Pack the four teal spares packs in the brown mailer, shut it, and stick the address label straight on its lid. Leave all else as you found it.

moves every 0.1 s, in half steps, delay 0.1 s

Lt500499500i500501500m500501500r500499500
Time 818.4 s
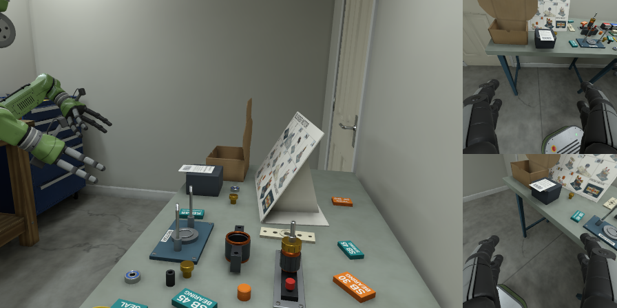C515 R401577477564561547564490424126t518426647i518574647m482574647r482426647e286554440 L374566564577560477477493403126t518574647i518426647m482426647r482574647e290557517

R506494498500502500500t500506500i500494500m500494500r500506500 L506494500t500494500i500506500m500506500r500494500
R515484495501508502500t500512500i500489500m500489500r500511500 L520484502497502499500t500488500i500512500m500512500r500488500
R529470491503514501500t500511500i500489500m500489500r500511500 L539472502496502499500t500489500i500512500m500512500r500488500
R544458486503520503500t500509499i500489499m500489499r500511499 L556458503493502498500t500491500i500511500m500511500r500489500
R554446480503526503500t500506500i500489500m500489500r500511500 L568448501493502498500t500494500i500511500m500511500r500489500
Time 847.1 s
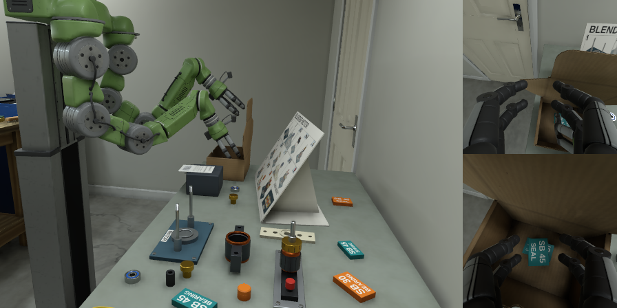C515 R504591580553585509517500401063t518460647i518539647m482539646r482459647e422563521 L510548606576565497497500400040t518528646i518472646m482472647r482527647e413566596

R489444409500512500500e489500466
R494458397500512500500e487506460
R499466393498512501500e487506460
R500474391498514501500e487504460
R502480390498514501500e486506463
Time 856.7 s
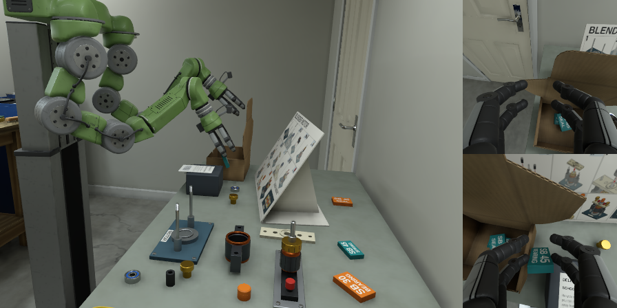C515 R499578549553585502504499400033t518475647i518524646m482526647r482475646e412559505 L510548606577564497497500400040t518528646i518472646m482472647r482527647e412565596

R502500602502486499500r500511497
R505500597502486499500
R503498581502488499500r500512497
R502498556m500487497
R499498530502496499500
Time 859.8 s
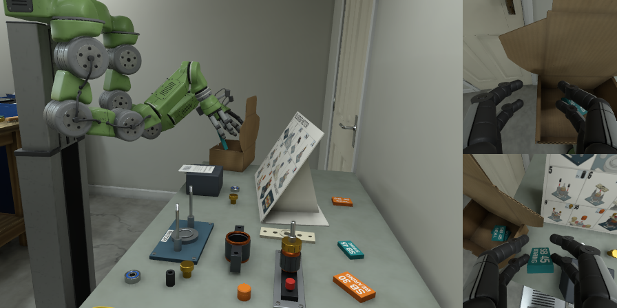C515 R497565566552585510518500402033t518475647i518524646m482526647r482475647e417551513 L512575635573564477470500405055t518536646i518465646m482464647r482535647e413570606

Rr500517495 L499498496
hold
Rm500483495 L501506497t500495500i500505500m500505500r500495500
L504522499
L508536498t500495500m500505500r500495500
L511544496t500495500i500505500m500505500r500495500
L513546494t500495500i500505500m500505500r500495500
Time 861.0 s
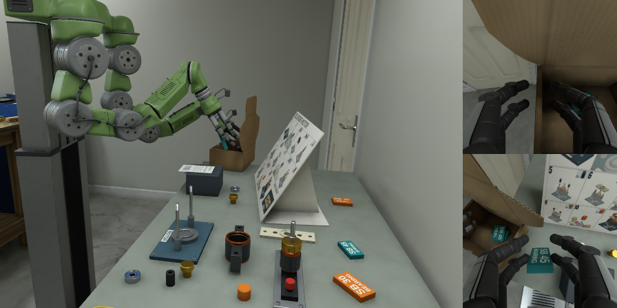C515 R497565566552585510518500402033t518475647i518524646m482525646r482475647e417551513 L516592634573564477470500405032t518524646i518475646m482475647r482524647e411574604

L493502477500496500500t500495500i500505500m500505500r500495500
L491498471500496500500t500495500i500501500m500505500r500495500
L489498466500496500500t500495500i500499500m500500499r500495500e480510479
L487498460500494500500t500495500m500499500r500495500e475510476
Rm500482494 L486498452500494500500t500495500r500495500e472508473
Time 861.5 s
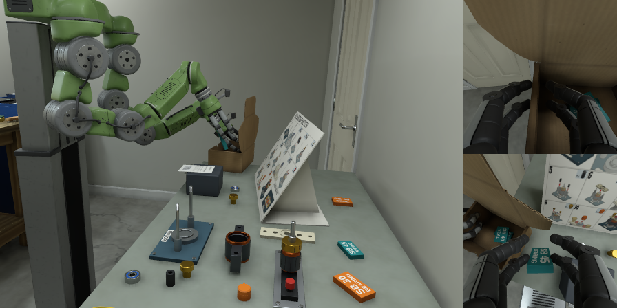C515 R497565566552585510518500402033t518475647i518524646m482525646r482475647e417551513 L515593628574565479472501404021t518517646i518480647m482480647r482518647e407576600

L487496447500494500500t500495500r500495500e468506475
Rr500519494 L485496448499494498500t500495500r500495500e467504477
Rm500481494 L485498448499492498500t500495500r500495500e466504480
L486498450500492500500t500495500r500495500e467502481
L485498448500494500500t500496500r500495500e468500485
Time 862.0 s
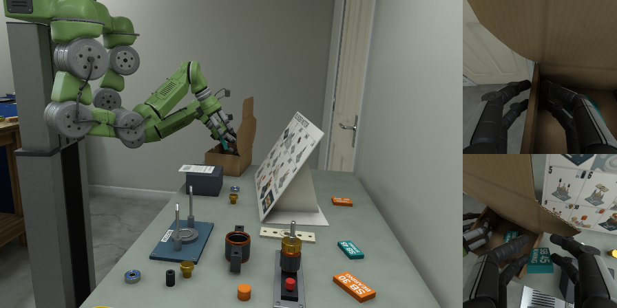C515 R497565566552585510518500402033t518475647i518524646m482525646r482475647e417551513 L512593616575564484478501402015t518509646i518478647m482478647r482511647e398577593

L486498452500494500500t500499500i500502500m500504499r500498499e471500488
L488500458500494500500t500497498i500508498m500509497r500494497e474500492
L490498470t500495496i500513496m500514495r500490494e482500495
Lt500494496e491500499
L497498497t500493497m500510497r500492497
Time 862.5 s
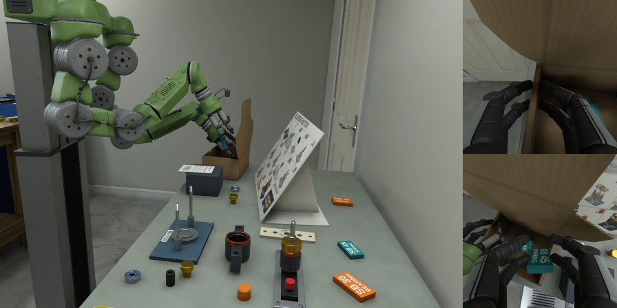C515 R497565566552585510518500402033t518475647i518524646m482525647r482475647e417551513 L508593604576565489484501401006t518505646i518483646m482481646r482504645e391577590

Rr500520494 L499498498
Rm500480494 Lm500509498
Lt500497498i500504499m500505499r500496498
Lt500500499i500501500m500500499r500500499
Lt500501500i500499500m500499500r500501500
Lt500502500i500498500m500498500r500502500
Lt500502500i500498500m500498500r500502500
Rr500520493 Lt500503500i500497500m500497500r500503500
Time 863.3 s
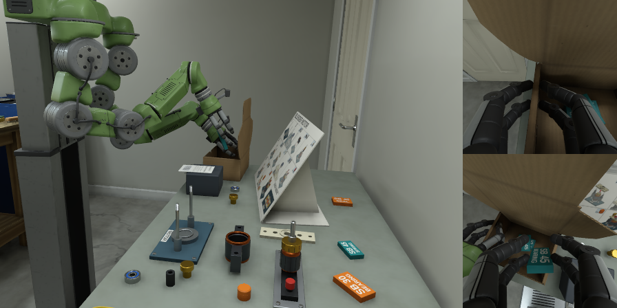C515 R497565566552585510518500402033t518475647i518524646m482525647r482475647e417551513 L508593604576565488484501401009t518507646i518481646m482480646r482505645e391577590

Lt500512500i500492500m500492500r500513500
Lt500513500m500494500r500514501
Rm500479494 Lt500510500i500496500m500496500
Rr500520493 Lt500505501i500500501m500500501
Li500503501m500503501r500503501
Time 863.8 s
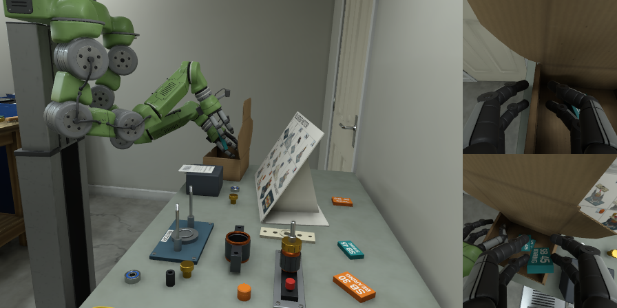C515 R497565566552585510518500402033t518475647i518524646m482525647r482475647e417551513 L508593604576565488484501401030t518520646i518474646m482474646r482519646e391577590

Rr500521493 Li500504501m500504501
Rm500479493 Lm500504500
Li500502500r500501500
hold
L498490501e502488499
Rm500478493 L499478504501502502500
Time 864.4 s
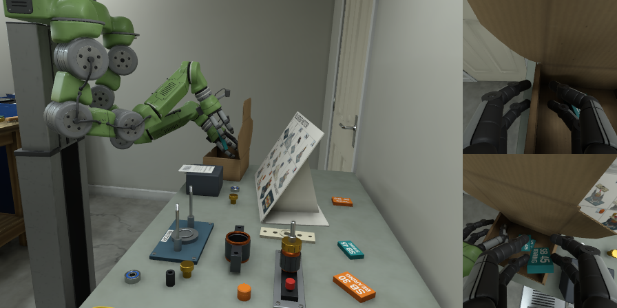C515 R497565566552585510518500402033t518475647i518524646m482525647r482475647e417551513 L508593604576565488484501401027t518521647i518478647m482478647r482521646e391577590

L501462504500502506500
L501452504501502510500
Rm500478492 L501444504501500510500
L501448504501500508500
R502500506 L502448514502502506500
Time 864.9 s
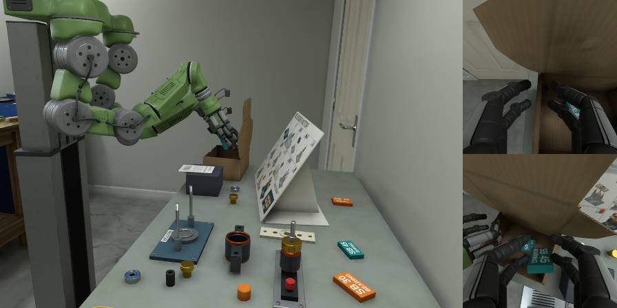C515 R497565566552585510518500402033t518475647i518524646m482525647r482475647e417551513 L509584605572569488483500401027t518521647i518478647m482478647r482521646e397573592

R506502519499502498500 L506442530501504504500
R514506535500504500500 L507438548501504502500
R521510552500506500500r500522493 L509434566501506502500
R521512552500506500500m500478492 L510438575501506502500
R518510541 L510444575501506502500
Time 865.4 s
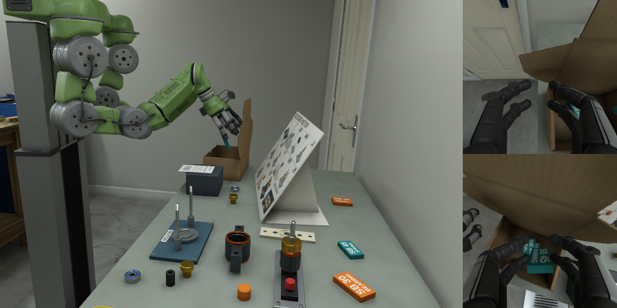C515 R500566573552585508515500401033t518475647i518524646m482525647r482475647e421549518 L511569615569571486480500402027t518521647i518478647m482478647r482521646e409567598

R507504523 L507456561
R500500506 L503468541500502500500
L499480521
R497496497
hold
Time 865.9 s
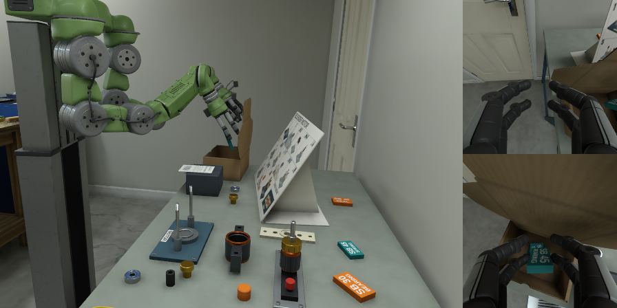C515 R503568579552585507514500401033t518475647i518524646m482525647r482475647e423548522 L513559629568572484477500403027t518521647i518478647m482478647r482521646e418559606

hold
Rr500523493
hold
Rm500477491
Rr500523492
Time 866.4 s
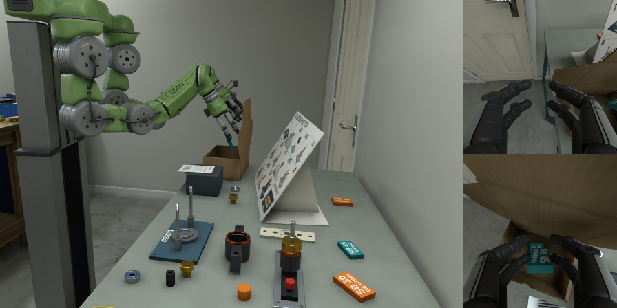C515 R503568579552585507514500401033t518475647i518524646m482525647r482475647e423548523 L513559629568572484477500403027t518521647i518478647m482478647r482521646e418559606

hold
R497498497
hold
Rm500478492
R499500498r500524491
R503516501
R506534506
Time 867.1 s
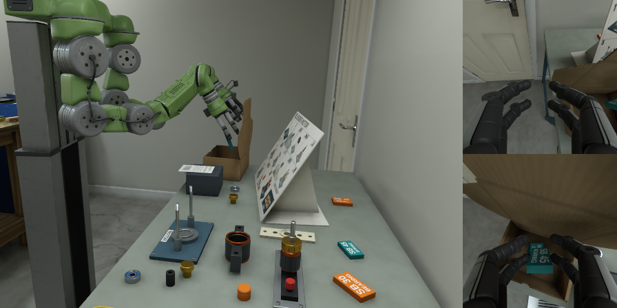C515 R503568579553585507514500401033t518475647i518524646m482525646r482475647e423548522 L513559629568572484477500403027t518521647i518478647m482478647r482521646e418559606

R510552511
R511562513
R508558510500502500500r500524491
R504544505
R498528501501500502500
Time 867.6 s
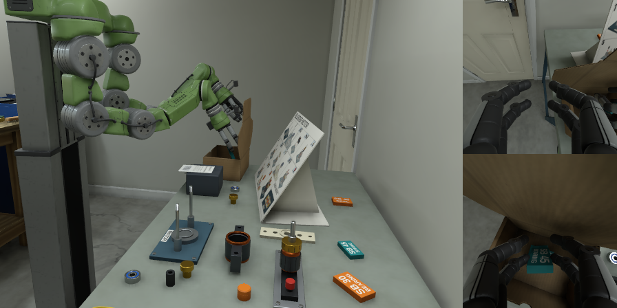C515 R506583582552585506513499401033t518475647i518524646m482525646r482475647e424552523 L513559629568572484477500403027t518521647i518478647m482478647r482521646e418559606

R489518497500498506500
R482512495500500506500m500477492
R477508493500500506500
R475510494498500507500r500524491
R475514495498500507500
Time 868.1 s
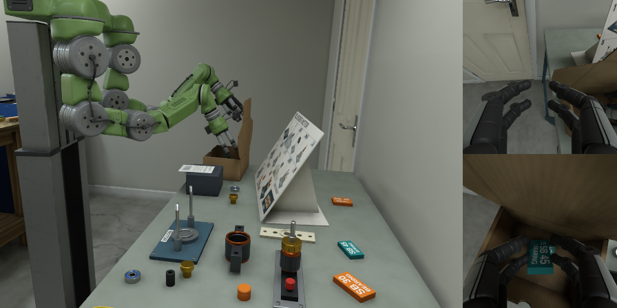C515 R503587582549587507513500401033t518475647i518524646m482525646r482475647e423553522 L513559629568572484477500403027t518521647i518478647m482478647r482521646e418559606

R477518495498500507500
R479520494500500506500
R486522496500500506500
R495522497499500504500
R502522499
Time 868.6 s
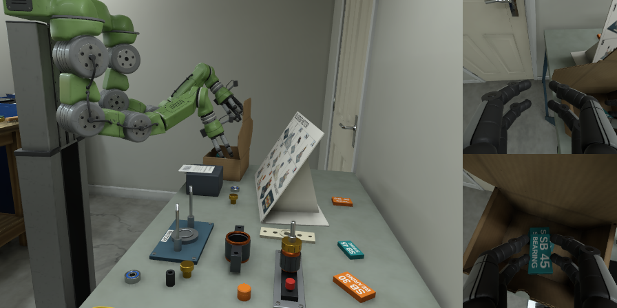C515 R498592581543590506513500401033t518475647i518524646m482525646r482475646e421554521 L513559629568572484477500403027t518521647i518478647m482478647r482521646e418559606

R506520500
R508516499501500497500m500476492r500524491
R508514498
hold
hold
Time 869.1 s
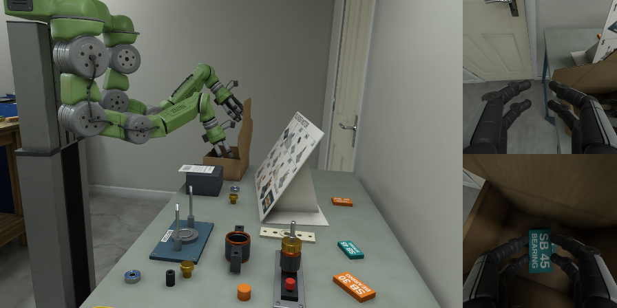C515 R499597581543590506513500401033t518475647i518524646m482525647r482475646e422555521 L513559629568572484477500403027t518521647i518478647m482478647r482521646e418559606

hold
Rt500497500i500503500m500478492r500521492
Rt500492500i500509500m500485494r500515493
Rt500491500i500510500m500488494r500512494
Rm500489495r500511495
Rm500491496r500509496
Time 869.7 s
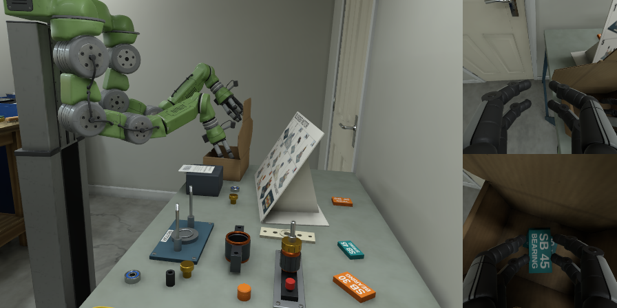C515 R500597581544590506513500401046t518469647i518531647m482526646r482475645e422555521 L513559629568572484477500403027t518521647i518478647m482478647r482521646e418559606

Rm500492497r500508497
Rm500494498r500506498
Rm500495499r500505499
Rm500497500r500503500
Rm500499500r500501500
